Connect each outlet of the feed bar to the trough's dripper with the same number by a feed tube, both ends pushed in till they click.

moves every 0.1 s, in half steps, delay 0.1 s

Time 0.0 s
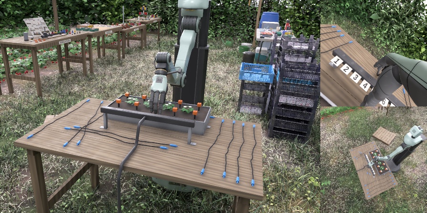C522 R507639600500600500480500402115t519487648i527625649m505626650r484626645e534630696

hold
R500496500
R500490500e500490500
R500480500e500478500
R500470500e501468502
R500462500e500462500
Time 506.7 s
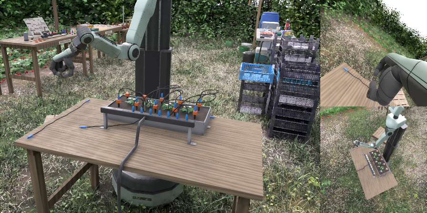C522 R375605610495600501403495522010t522536628i523577630m508552589r487549579e458581671

B497500499
B491500498
B483500496
B475500493
B467500491
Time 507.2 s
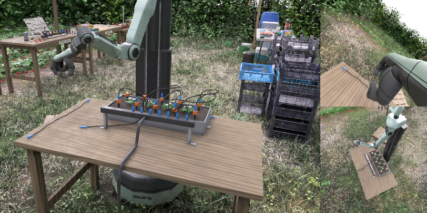C522 R375606614495600501403495523010t522536628i523577630m508552589r487549579e458581675

R499498504 B460500489
B454501488
B449501486
B445501487
B443501487
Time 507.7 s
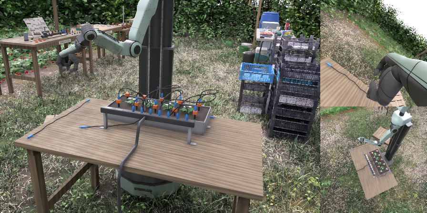C522 R374606639495600501404495526010t522536628i523577630m508552589r487549579e459581699

B441501486
B439501485
B439501485
B441501486
B443501487
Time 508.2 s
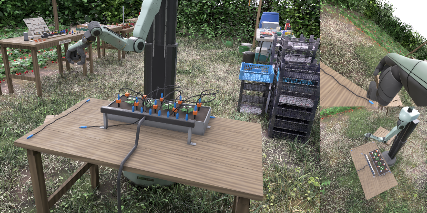C522 R375606682495600501406495532010t522536628i523577630m508552589r487549579e463581734

B446501487
B451500488
B457500490
B464500490
B470500491
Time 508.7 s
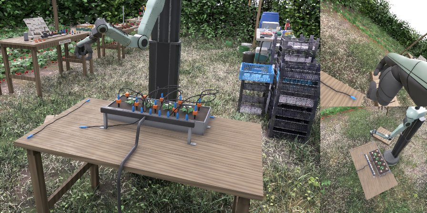C522 R378605716495600501407495537010t522536628i523577630m508552589r487549579e468581763

B477500494
B485500496
hold
hold
hold
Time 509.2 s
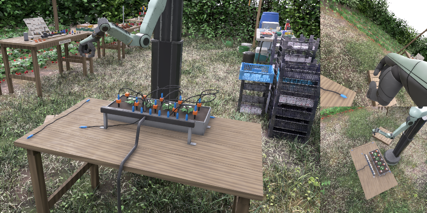C522 R379605730495600501408495539010t522536628i523577630m508552589r487549579e470581775

hold
hold
hold
hold
hold
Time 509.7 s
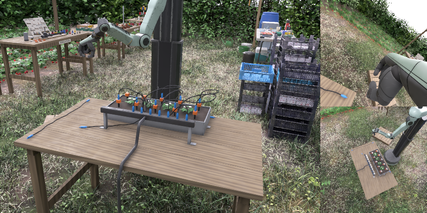C522 R379605729495600502408495539010t522536628i523577630m508552589r487549579e470581774

hold
R500504500
R501510502e500512500
R501520502e500522500
R500528500e500530500
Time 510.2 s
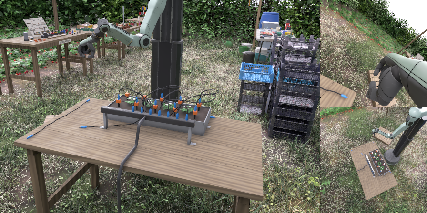C522 R379607729495600502408495539010t522536628i523577630m508552589r487549579e470582774

R499536498e500536500
R500546500e500542500
R500552500e503544501
R500548500e503542501
R500540500e500540500
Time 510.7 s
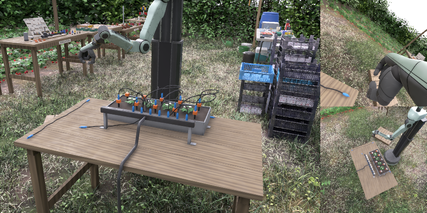C522 R378617729495600502408495539010t522536628i523577630m508552589r487549579e470593775

R500538500e500540500
R500540500e500540500
R500538500e500540500
R500538500e500540500
R500536500e500540500
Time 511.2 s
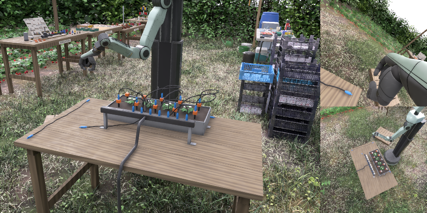C522 R378630729495600502408495539010t522536628i523577630m508552589r487549579e470604775

R502540499e500540500
R502540499e500540500
R500540500e500540500
R500538500e500540500
R500540500e500540500
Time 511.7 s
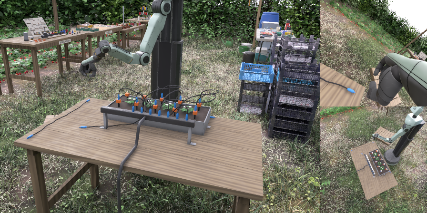C522 R379641729495600502408495539010t522536628i523577630m508552589r487549579e471615775

R500540500e500540500
R500538500e500540500
R500536500e500540500
R500540500e500540500
R500540500e500540500
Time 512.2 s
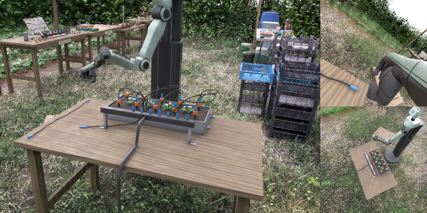C522 R378652729495600502408495539010t522536628i523577630m508552589r487549579e470626775

R500542500e500540500
R500540500e500540500
R501540502e500540500
R501538502e500540500
R500532500e499538498
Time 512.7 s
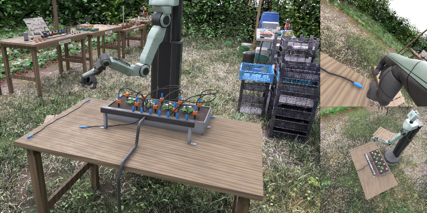C522 R378664729495600502408495539010t522536628i523577630m508552589r487549579e470638775

R500524500e497534497
R500514500e497522497
R500506500
hold
hold
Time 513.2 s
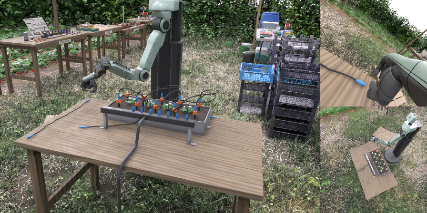C522 R378669729495600502408495539010t522536628i523577630m508552589r487549579e470645774

hold
R501490497497498499500
R501482497
R499496498500500500500
R497516497503502501500
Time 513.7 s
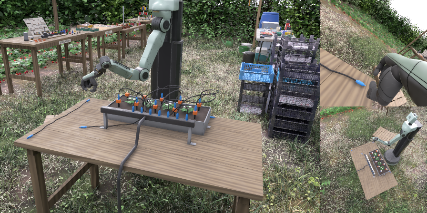C522 R379667729496600500408496538010t522536628i523577630m508552589r487549579e470645774

R497516497
R499506498
hold
hold
R499520490
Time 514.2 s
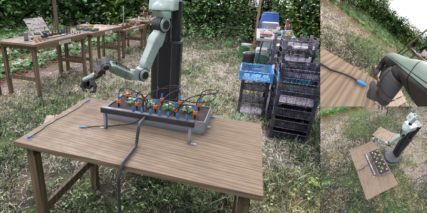C522 R378669728495600502408495539010t522536628i523577630m508552589r487549579e470645774

R495542480
R493554475
R494554477501498502500
R495542487
R499530496
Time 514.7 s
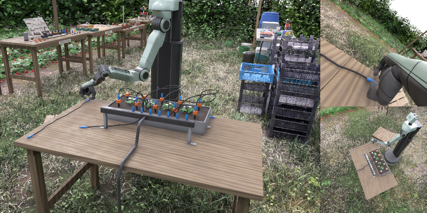C522 R377681723495600502408494538010t522536628i523577630m508552589r487549579e470644773

R500520500
R501512502
R500506500
hold
hold
Rt501501501i500499500
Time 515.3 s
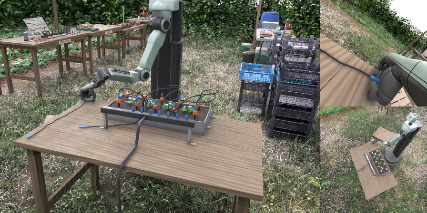C522 R377685723494600502408494538010t522536628i524577630m508552589r487549579e471645773

Rt500504501i500495500
hold
Ri500495500
Ri501495500
Ri501495500
Rt501501500i501495500
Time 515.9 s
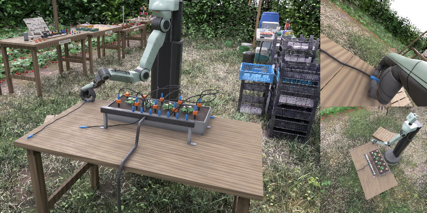C522 R377685723494600502408494538003t522540628i524571630m508552589r487549579e471645773

Rt500503500i500495500
Rt501500500i500499500
Rt501503499i500498499m500500499r500500498
Rt501506497i501496497m500500496r500500496
Ri501495497
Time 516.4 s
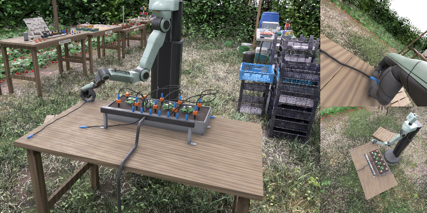C522 R377685723494600502408494538000t522540628i525567630m508552588r487549578e470645773

R501504502t501507498i501494497m500500496r500500497
Rm500500496r500500497
Rm500500496r500500497
Rm500500496r500501497
Rm500500496r500501497
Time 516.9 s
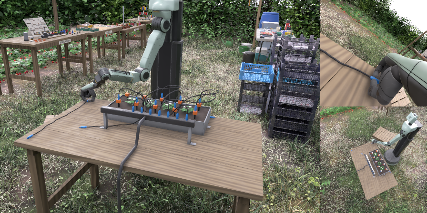C522 R377685723494600502408494538000t522542627i525566630m508552581r487549573e471645773

Rt501505498i501495498m500500498r500500498
R501500502t500502500i500498500m500500501r500499501
R501498502t500499500i500501500m500500503
R501498504m500500502r500500502
R502500506t500499499i500501499
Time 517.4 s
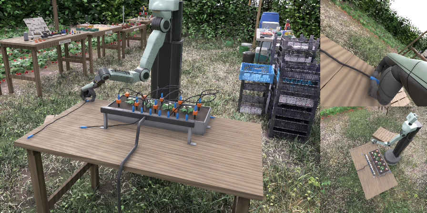C522 R377685723495600502408494538000t522541628i525567630m508552580r487549572e471645773

R501502504
R501504502t500497500i499503500
R500504500t501493502i499509500m500500503r500500502
Rt501492502i499509500m500500506r500499504
Rt500502502i500497501m499500508r500500507
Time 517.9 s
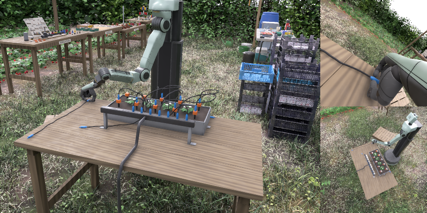C522 R377685724494600502408494538007t522537627i524574630m508552583r487549574e471645774

Rt500503501i500497501r500500505
Ri500496501
Rt500503500i500496500
Ri501495500
Ri501495500
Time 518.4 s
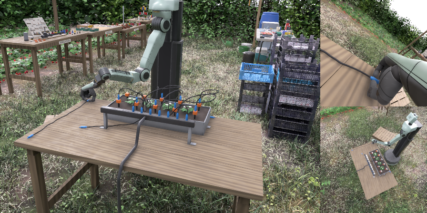C522 R377685724494600502408494538004t522539628i524571631m508552589r487548580e471645774

Rt500503500i500495500
Rt501500500i500499500
Rt500503499i500498498m500500498r500500498
Rt501506498i501495497m500500496r500500496
Rt501506497
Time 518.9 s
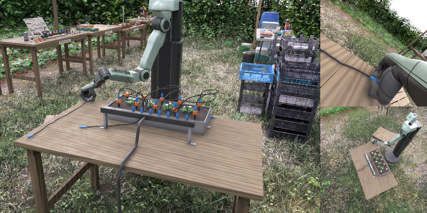C522 R377685724494600502408494538000t522541628i525567630m508552588r487549578e471645774

Rt501507498i501494498m500500496r500500496
Rm500500496r500500497
Rm500500496r500500497
Ri501494497m500500496r500501497
R500500500t501507497i501493496m500500496r500501497
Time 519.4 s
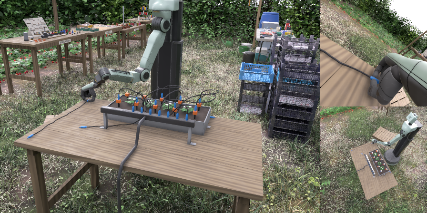C522 R377685724494600502408494538000t522542628i525567630m508552582r487549573e471645774

R500494500t501508497m500500496r500501497
R500486500i502492496m500501497r500501497
R500478500
R503472508499500498500m500501499r500501498
R507468521501498497500
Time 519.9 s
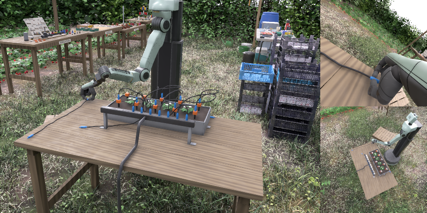C522 R377682724494600502408494538000t522542628i526566630m508553577r487550568e471645773

R512476540501498496500
R519492561500500494500
R520506569501502496500
R518518564502502499500
R514524550501502502500
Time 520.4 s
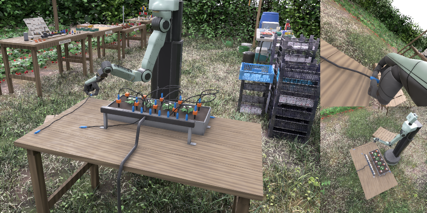C522 R381678736498600502407498537000t522542628i526566630m508554576r487551567e474648780

R511524537500500506500
R508516523
hold
R500502500
hold
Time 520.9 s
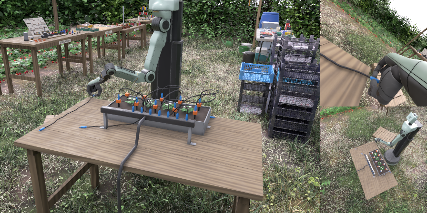C522 R383683745495600502408495538000t522542628i526566630m508554576r487551567e481652787

hold
hold
R499508498
R499516498498500501500
R500514500t502508497i500493497r499501500
R501510502
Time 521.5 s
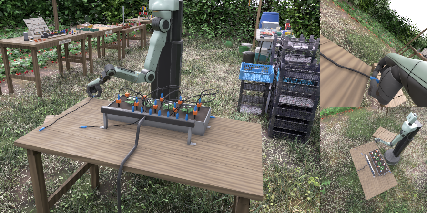C522 R383685745495600501408495538000t522542628i526566630m508554576r487551567e481652788

R501508502
R501508502
R500510500
R500512500
R499514498
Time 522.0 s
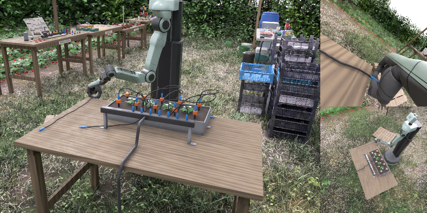C522 R383686745495600501408495538000t522542628i525567631m508554576r486552567e482652788

R499514498
hold
hold
hold
hold
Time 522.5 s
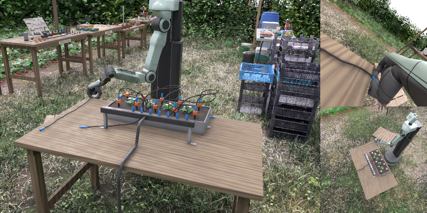C522 R383688745495600501408495538000t522542628i525567631m508554576r486552567e482652788

hold
hold
R499508498t503513495i503487493m500500501r501499501
R499510498t504520489i504480487r501499502
R501512497t504522487i503478484r500500501
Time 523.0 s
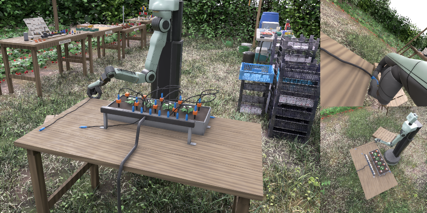C522 R383688745495600501408495538000t522543628i526567631m508554576r486552567e482652788

R501516496t505522488i502477484m500500499
R501516497r500501499
R502516499
hold
R503512501
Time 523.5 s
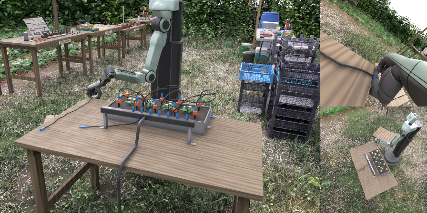C522 R383689745494600500408495538000t519544627i525567631m508554576r486552568e482652788

R505500509
R507488514
R507470514
R505452509
R506444498497496499500
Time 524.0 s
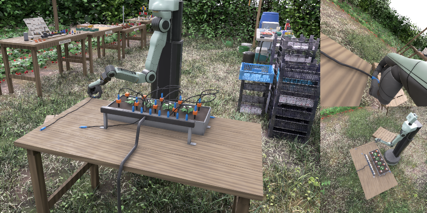C522 R384686747495600501408495538000t520544627i525567631m508554576r486552568e483653789

R511444488497490497500
R519438476494484496500
R530428466492480494500
R538424457484478497500
R542424449476478498500t508522489
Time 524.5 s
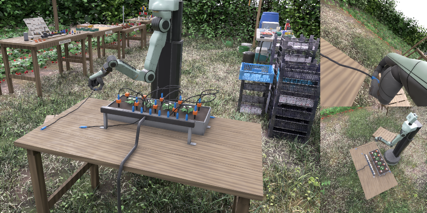C522 R389668742498600496404499527000t520544627i525567631m508554576r486552568e480652787

R547426447471480497500
R548426445470482498500
R550426442469482496500
R551428440470482494500
R553430439470484494500
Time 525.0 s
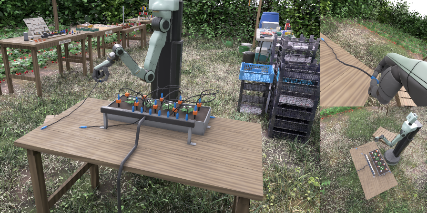C522 R400649728501596473401504510000t522543628i525566631m508554576r486552568e480651785

R557434438470484494500
R560440436470484494500
R563446433470484494500
R570462433468484492500
R575480435465482491500
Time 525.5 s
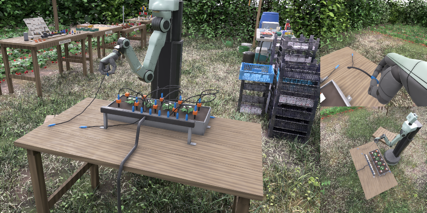C522 R416631710511585449401509493000t522543628i525566631m508554576r486552568e478650780

R580502444463482492500
R580524457463482492500
R574540474464480494500
R560550489464482494500
R544556499466484493500
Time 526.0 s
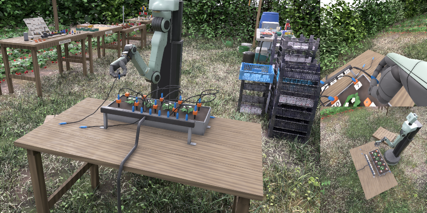C522 R440630694528562427405509471000t523543628i525566631m508554576r486552568e493655793

R530558502469484496500
R516552503476488498500
R507544502482492498500
R503528501489496500500
hold
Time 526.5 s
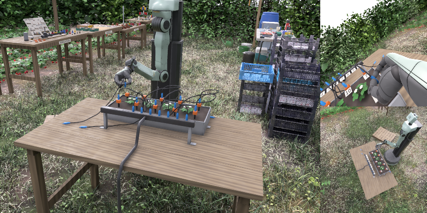C522 R449643693541542419410503456000t523543628i525566631m508554576r486552568e508656810

hold
R500502500
hold
hold
hold
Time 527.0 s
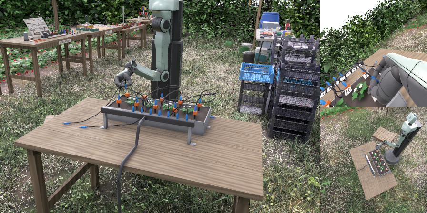C522 R448644693541541418410502456000t523543628i525566631m508554576r486552568e509656810

hold
hold
hold
hold
hold
